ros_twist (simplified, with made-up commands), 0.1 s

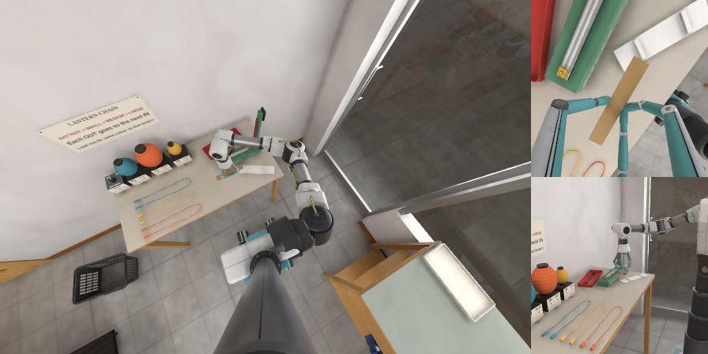R 504 22 103, 0 0 -100, -99 -10 0, 19, tips 0 -24 198, 5 11 195, -3 11 194. Base. Camera 30 -26 1131, 33 -13 -93, -38 -93 0

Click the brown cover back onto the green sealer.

twist: {linear: {x: 0.198, y: -0.119, z: 0.008}, angular: {x: 0.00, y: 0.00, z: 0.00}}
gripper: {position: 0.036}
thumb: {thumb_x: 0.000, thumb_y: 0.000, thumb_z: 0.000}
index: {index_x: 0.000, index_y: 0.000, index_z: 0.000}
middle: {middle_x: 0.000, middle_y: 0.000, middle_z: 0.000}
cmd_vel: {linear: {x: 0.000, y: 0.000}, angular: {z: 0.00}}
